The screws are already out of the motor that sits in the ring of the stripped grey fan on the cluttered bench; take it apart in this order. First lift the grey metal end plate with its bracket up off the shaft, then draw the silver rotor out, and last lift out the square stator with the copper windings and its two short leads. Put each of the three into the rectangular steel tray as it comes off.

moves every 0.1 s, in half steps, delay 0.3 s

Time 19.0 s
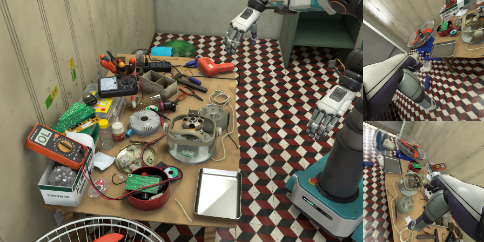C540 R557660541500600500422500437093t515490622i521603619m504605623r487605619l472601598e613649620 L610682458500600500578500563093t515510622i521397619m504395623r487394619l472398598e681697474

hold
Rm500499500
Ri498500500m500485501r500493502l500498501
Ri496500500m500461494r500464501l501481507
Ri495500500m501442477r501442485l504457503
Rm502449466r503439464l509440482
Rm502470470r504461462l509451467
Rr503484472
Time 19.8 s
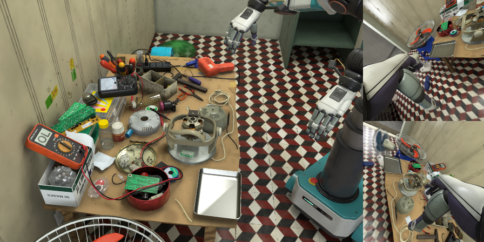C540 R557660541500600500422500437086t515490622i518603619m504578622r487583623l472591603e613649620 L610682458500600500578500563093t515510622i521397619m504395623r487394619l472398598e681697474

Rm501497493r501497489l503492483
Rr500499495
R491508493500506500500t500504500i499497501r500499497 L505500489e502502484
R476520480500516500500t500508500i499494502 L511500473e508502463
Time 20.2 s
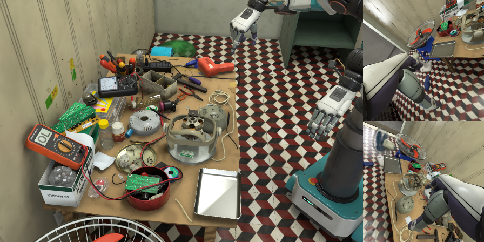C540 R557660541500600500422500437065t515490622i516603619m506537588r491532582l481533574e613649620 L610682458500600500578500563093t515510622i521397619m504395623r487394619l472398598e681697474

R460530466500524500500t500510500i499491503 L517500452e513502452
R450536459500530500500t500511500i500490503 L524498435e519502450
R445540455500534500500t500511500i500490502 L527498431e522502458
R445540453500534502500t500511500i500489502 L526498435
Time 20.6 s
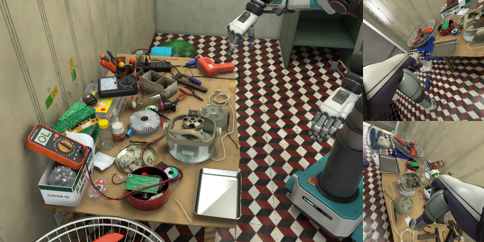C540 R553663538500600500417500444057t515496622i515599620m506537587r491532579l482532571e610648620 L611682454500600500578500563093t515510622i521397619m504395623r487394619l472398598e682697470

R450538457500532502500t500505500i500499500r500500499 L519500450
R454534462498528500500t501514499i501484501m500499498r500499497l501500498 L513500469e513500473
R455532468498528500500t500496500i500499500m499500500r500500499l500501500 L508500479e511498473
R453534466500530502500t500497500i500497500m500500501e415340412 L505498487e507498485
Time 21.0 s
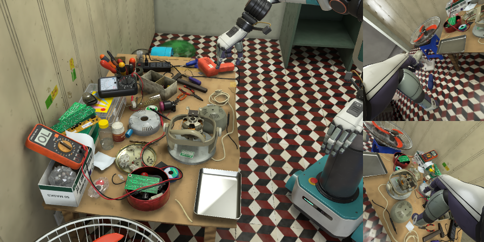C540 R542672528501600501406501466038t515509622i515586623m507537587r491532579l482532571e594635616 L617682439500600500578500563093t515510622i521397619m504395623r487394619l472398598e686697461

R448538459500532502500t499497500m500500501 Le502500496
R445544449498532500500e427420368
R439542448498532500500t500505500i500496500e439456369
R443538449498528500500t500502500i499500500
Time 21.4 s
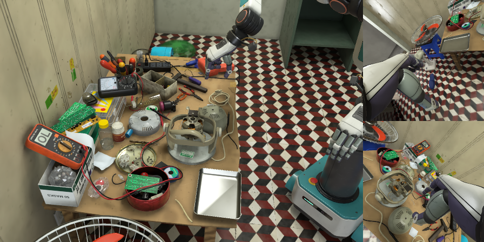C540 R531680521500600501401500487035t515509622i515582623m506536587r491532578l481533570e576604602 L618682435500600500578500563093t515510622i521397619m504395623r487394619l472398598e689697456

R447534453498522502500 L500500502
R456524464500512502500i500502500
R469514475
R485506487
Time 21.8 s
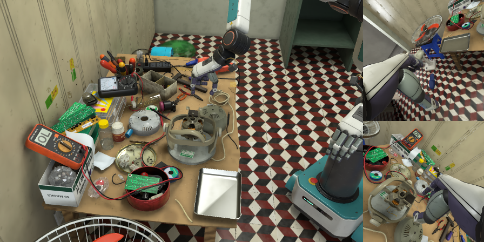C540 R518689510501600500400501510030t515513622i515581623m506536587r491532578l481533570e562593575 L618682435500600500578500563093t515510622i521397619m504395623r487394619l472398598e688697456

R496502496
hold
hold
hold
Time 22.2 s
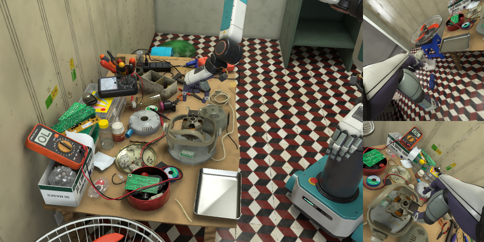C540 R512693505500600500401500513031t515513622i515582623m506536587r491532578l481533570e559594564 L618682435500600500578500563093t515510622i521397619m504395623r487394619l472398598e689697456

hold
R500496502
hold
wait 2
L500502500
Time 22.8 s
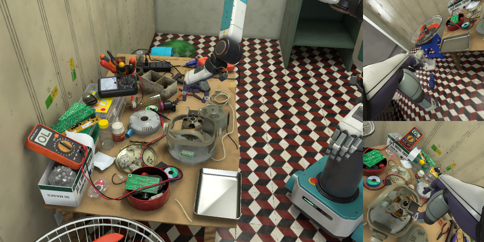C540 R512692505500600500401500513031t515513622i515582623m506536587r491532578l481533570e559594564 L618682435500600500578500563093t515510622i521397619m504395623r487394619l472398598e689697456

R502498500e501504506 L500508500e499508506
R502496500e501508510 L500518500e495520511
Re501512514 L500524500e493528513
Re502516516 L502528500e491534511
Re502520516 L502532500500500500500e491538511
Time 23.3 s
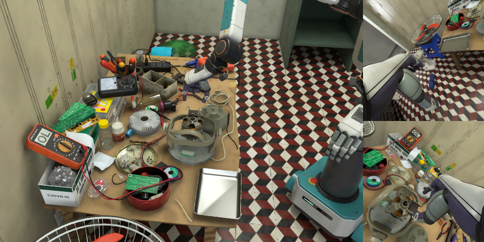C540 R512692505500600500401500513031t515513622i515582623m506536587r491532578l481533570e559595564 L618684435500600500578500563093t515510622i521397619m504395623r487394619l472398598e689698457

Re502522518 L500534500e489538515
R500498500e502522516 L498536500e488536521
R500500502e501520514 L498536500502500498500e491532515
Re501516510 L500530500e496526504
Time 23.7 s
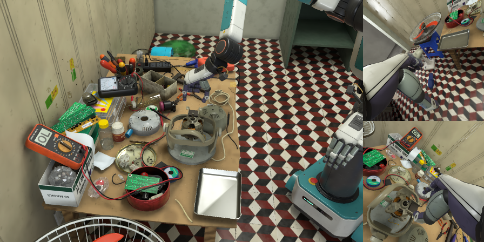C540 R512692505500600500401500513031t515513622i515582623m506536587r491532578l481533570e559598567 L618691435500600500578500563093t515510622i521397619m504395623r487394619l472398598e687705460

R500500500 L500522500e500518500
hold
hold
hold
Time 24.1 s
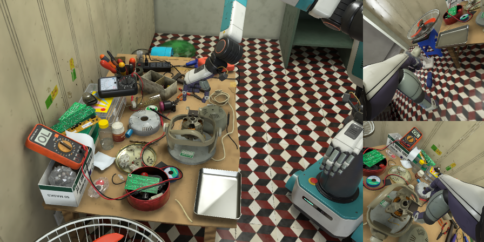C540 R512692505500600500401500513031t515513622i515582623m506536587r491532578l481533570e560603570 L618697435501600501578498563093t515510622i521397619m504395623r487394619l472398598e686712462

hold
hold
R500498502
R495494511500502500500
R488488521500504502500
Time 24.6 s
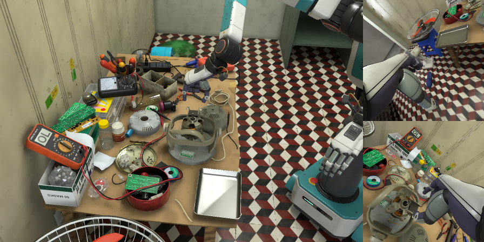C540 R512692505500600500401500513031t515513622i515582623m506536587r491532578l481533570e560604570 L618699435501600501578498563093t515510622i521397619m504395623r487394619l472398598e686714463

R483482534503506506500
R478476544503508508500
R475472555503510508500e518494538
R472470565503510508500e520498542
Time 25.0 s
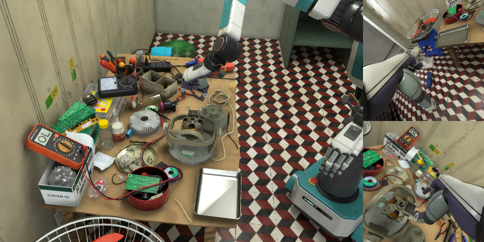C540 R510690508499600501401499515031t515513622i515582623m506536587r491532578l481533570e560604572 L618699435501600501578498563093t515510622i521397619m504395623r487394619l472398598e686714463

R473468573505512508500e523504548
R478472581505514508500e525512552
R482476582503516506500e527518554
R486482584502516504500e529526555
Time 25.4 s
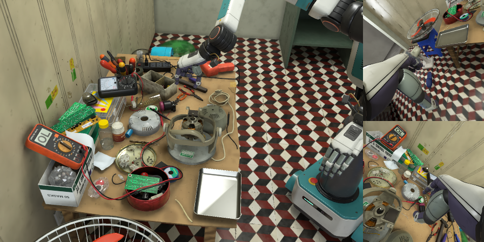C540 R504684521493600503403492522031t515513622i515582623m506536587r491532578l481533570e564603581 L618699435501600501578498563093t515510622i521397619m504395623r487394619l472398598e686713463

R492490581502514504500e529534553
R497498573502514502500
R504506562500512498500
R507516550500510496500e524560538
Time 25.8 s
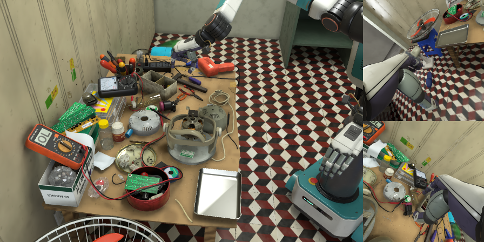C540 R500680540490599506406488533031t515513622i515582623m506536587r491532578l481533570e571608594 L618699435501600501578498563093t515510622i521397619m504395623r487394619l472398598e686714463

R511524533498508496500
R513528515497506494500e514568519
R514532497497502492500e507570505
R514532481497498492500e502572496 Le500498500
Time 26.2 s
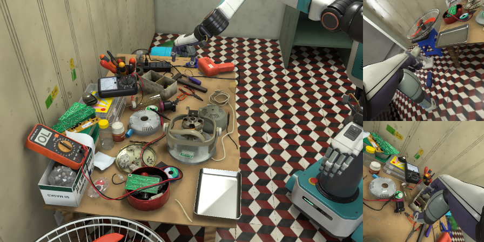C540 R501682552492599506409490541031t515513622i515582623m506536587r491532578l481533570e577620604 L618699435501600501578498563093t515510622i521397619m504395623r487394619l472398598e686714463

R514530462495494492500e494574484
R513522448495490494500e490570475
R514524436497488494500e485566467
R511512427498486496500e480558460
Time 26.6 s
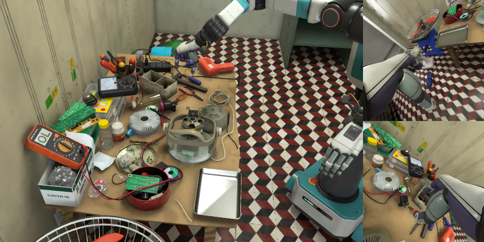C540 R504689550497600503409496541031t515513622i515582623m506536587r491532578l481533570e578636606 L618699435501600501578498563093t515510622i521397619m504395623r487394619l472398598e686714462

R511502423496486496500e477548454
R510498421496486498500e477540452
R511492425498484500500e477532452
R511488429500484500500e477524454
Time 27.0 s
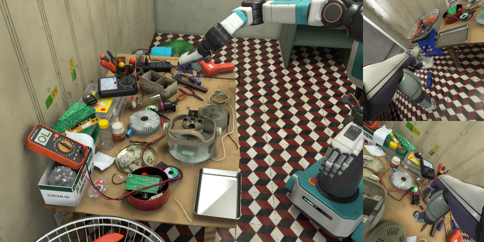C540 R507693535501600501405501532031t515513622i515582623m506536587r491532578l481533570e575650599 L618699435501600501578498563093t515510622i521397619m504395623r487394619l472398598e686714463

R510484435500486500500e480518456
R509484443500488502500e482512462
R507486453500490502500e485508469
R506488463500492502500e490506475
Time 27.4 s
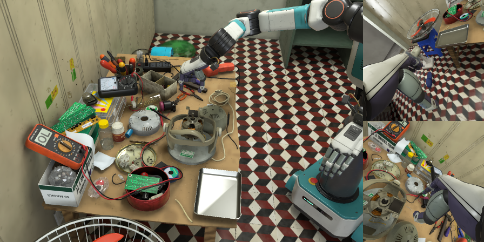C540 R509691518502600500402502521031t515513622i515582623m506536587r491532578l481533570e570658588 L618699435501600501578498563093t515510622i521397619m504395623r487394619l472398598e686714463

R505488473498494502500
R503492486 L502500500
R502498496500498500500
hold
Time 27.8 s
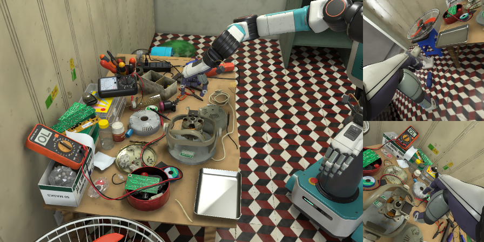C540 R511688509500600500401500514031t515513622i515582623m506536587r491532578l481533570e566660580 L618699435501600501578498563093t515510622i521397619m504395623r487394619l472398598e686714463

hold
hold
R501520492
R505542485500498500500
R505558485
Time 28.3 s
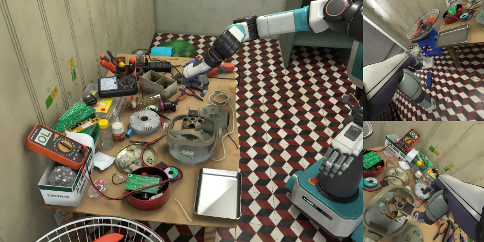C540 R511688507500600500401500513031t515513622i515582623m506536587r491532578l481533570e566660579 L618699435501600501578498563093t515510622i521397619m504395623r487394619l472398598e686713463

R501564492
R502556496
R502542498
R500530500
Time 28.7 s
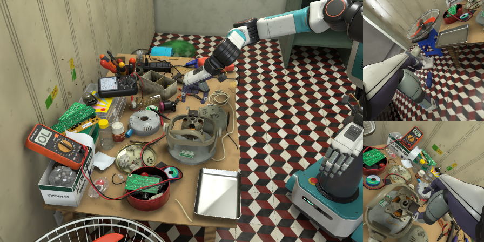C540 R512696505500600500401500512031t515513622i515582623m506536587r491532578l481533570e567663578 L618699435501600501578498563093t515510622i521397619m504395623r487394619l472398598e686713463

R500524502
R500512502
hold
hold
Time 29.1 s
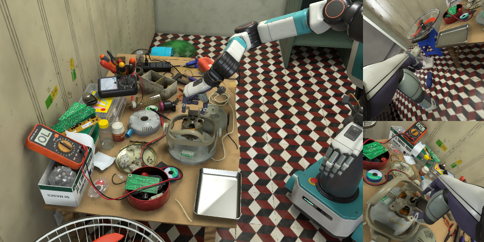C540 R512706505500600500401500512031t515513622i515582623m506536587r491532578l481533570e569667578 L618699435501600501578498563093t515510622i521397619m504395623r487394619l472398598e686713463

Rt500502500i499498500
Rt500505500i499494500
Ri500495500
Ri500496500
Ri500495500
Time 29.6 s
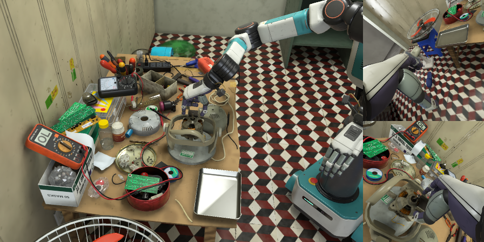C540 R512708505500600500401500512030t515514622i515581623m506536587r491532578l481533570e569668578 L618699435501600501578498563093t515510622i521397619m504395623r487394619l472398598e686713463

Ri500495500
Rt500501500i500495500
Rt500502500i500494500
Rt500504500i500494500
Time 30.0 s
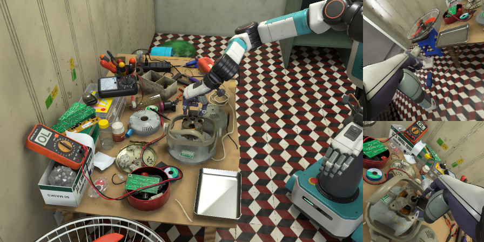C540 R512708505500600500401500512022t515518622i515575623m506536587r491532578l481533570e569668578 L618699435501600501578498563093t515510622i521397619m504395623r487394619l472398598e686713463

Rt500501500i500498500
R502500500t501516496i502484497m500499498r500499498l501499499
Rt503531489i505469490m500498496r500499496l501499496
R500498500t505542482i508458483m500498496l502499496
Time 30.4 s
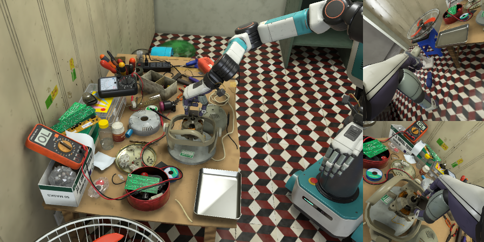C540 R512708505500600500401500512020t515518622i515570623m506536587r491532578l481533570e569668578 L618699435501600501578498563093t515510622i521397619m504395623r487394619l472398598e686713463

R500486500m500498496r500499496l502500496
R500472500i508458483m500498496r500499496l502500496
R500454500m500498496r500499496l501500496e490480501
R500442500i508457482m500499496r500499496l501499496e486476499
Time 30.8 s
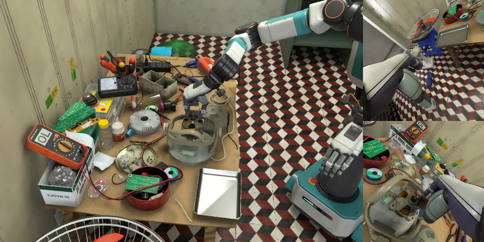C540 R512708505500600500401500512016t515520622i515568623m506534583r491531575l482532567e569668578 L618699435501600501578498563093t515510622i521397619m504395623r487394619l472398598e686713463

R502432498t504538483m500499496r500499496l500499496
R503428494m500499496r500499496l500500496
R509438473m500499496r500499496
R521458446m500499496r500500496l501500498
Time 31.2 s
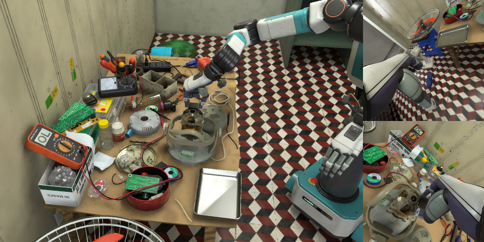C540 R512697505500600500401500512014t516522622i515570623m507533578r492529571l483531561e567664578 L618699435501600501578498563093t515510622i521397619m504395623r487394619l472398598e686714463

R529484423m500500496r500500496
R533500410500502500500
R537508406
R537510404m500501498r500500497e493514412
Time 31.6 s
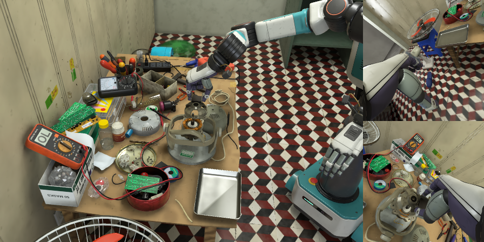C540 R515686496500600500401500512014t515522622i515570623m507532574r492529567l483531557e564663571 L618699435501600501578498563093t515510622i521397619m504395623r487394619l472398598e686714463

R537510404
R535514406498502500500
R534532414
R529552429
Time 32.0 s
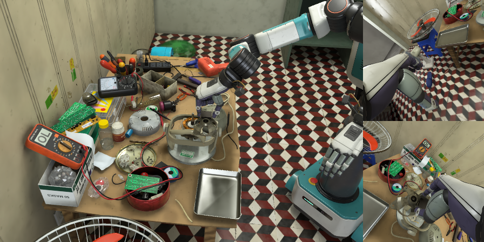C540 R522688475500600500401500513014t515522622i515570623m507532571r492528565l484531557e561668551 L618699435501600501578498563093t515510622i521397619m504395623r487394619l472398598e686714463

R518570454500500500500
R508578479e517526492
R503564494e513520505
R502542500e509514507
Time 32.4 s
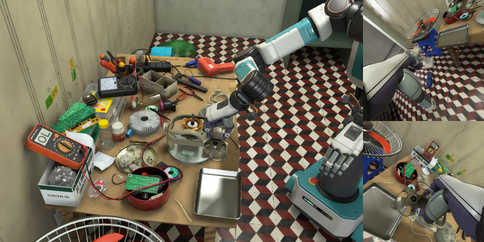C540 R529697458500600500401500514014t515522622i515570623m507533570r492528565l484531556e564672534 L618699435501600501578498563093t515510622i521397619m504395623r487394619l472398598e686714463

R502520500
hold
R500498502
R500498502
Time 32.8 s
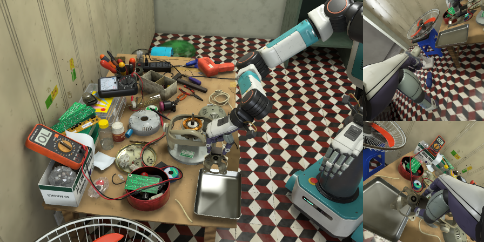C540 R530710456500600500401500514014t515522622i515570623m507533570r492528565l484531556e567677533 L618699435501600501578498563093t515510622i521397619m504395623r487394619l472398598e686714463

R500502500
R500524500500502500500
R498550498
R498570498
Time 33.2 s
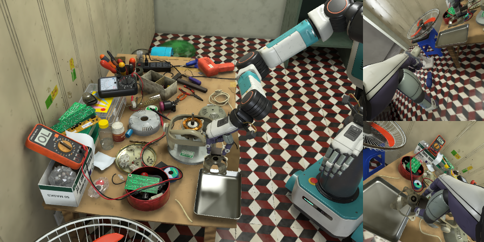C540 R530710456500600500401500514014t515522622i515570623m507533570r492528565l484531556e567677534 L618699435501600501578498563093t515510622i521397619m504395623r487394619l472398598e686714463

R500576500
R500566502
R500548502
R502532500
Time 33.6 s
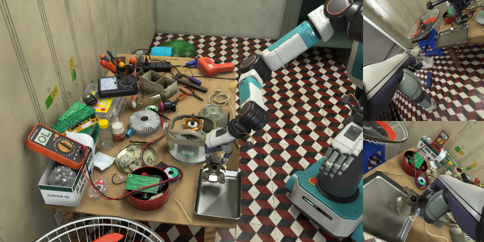C540 R529722456501600500401501515014t515522622i515570623m507533570r492528565l484531556e570680534 L618699435501600501578498563093t515510622i521397619m504395623r487394619l472398598e686714463

R502524500e502502500
R500512500
hold
hold
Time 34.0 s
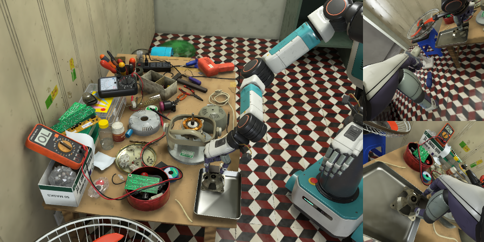C540 R530733456500600500401500515014t515522622i515570623m507533570r492528565l484531556e573684534 L618699435501600501578498563093t515510622i521397619m504395623r487394619l472398598e686714463

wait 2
Rt502530489i505465489
Rt501511498i502488498r500500499l500500501
Rt500499500i499500500r500500499l501500500
Ri498501500r499500500l501500500
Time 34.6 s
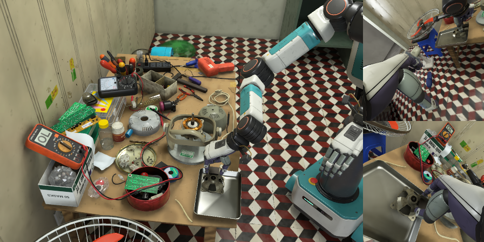C540 R529733456500600500401500515015t515522622i515570623m507533570r492528565l484531556e573684534 L618699435501600501578498563093t515510622i521397619m504395623r487394619l472398598e686714463

Ri499501500r499500500l501500500
R500498500t501500500i500501500r500500499l500500501
Rt501498500i500502500r500500499
Rt500495499i500506499m500500504r500500503l500500505
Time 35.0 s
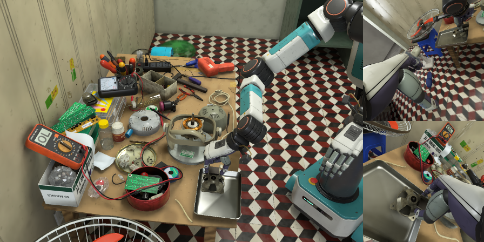C540 R529733456500600500401500515019t515519622i515572623m507533570r492528565l484531556e573684534 L618699435501600501578498563093t515510622i521397619m504395623r487394619l472398598e686714463

Rt500493500i500509500m500501506r500501506l499500505
Ri500509500m500502511l499501509
Rm500501506l499500506
Rm500500507r500501503l500500503
Rm500501506r500501503l500500505
Rr499501503
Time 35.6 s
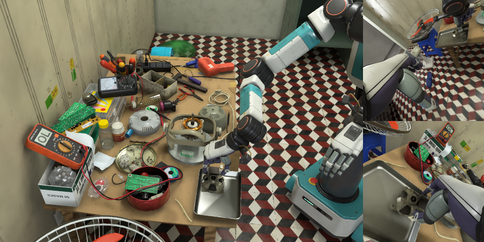C540 R529733456500600500401500515029t515513622i515581623m507534576r492529571l483531562e573684534 L618699435501600501578498563093t515510622i521397619m504395623r487394619l472398598e686714463

R502498500m499502504r499501503
R502496500r499501503l500501502
R500494500r500501502
R500482500l501501502
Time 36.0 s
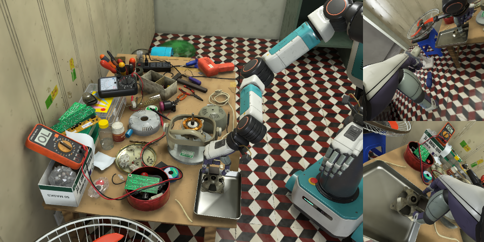C540 R529733456500600500401500515032t515512622i515583623m507534584r492530574l482531567e573684534 L618699435501600501578498563093t515510622i521397619m504395623r487394619l472398598e686714463

R500466502
R500452500l500501501
R500444500l500501501
R500438500
